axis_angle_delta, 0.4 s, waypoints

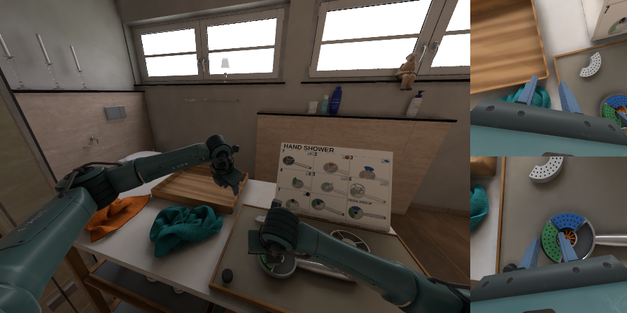R 447 38 54, 42 12 -90, 27 -96 0, 37. L 589 192 146, 42 -2 -91, -40 -90 -16, 42. Base. Camera 118 28 482, 88 28 -38, 30 -95 0

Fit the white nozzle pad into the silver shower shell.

right position: 2.1 -3.9 3.5; rotation: -0.04 0.13 -0.99 3.6
left position: 1.4 -7.1 -2.2; rotation: -0.96 0.06 -0.28 4.2; gripper: 3.9
base: 0.0 0.0 0.0
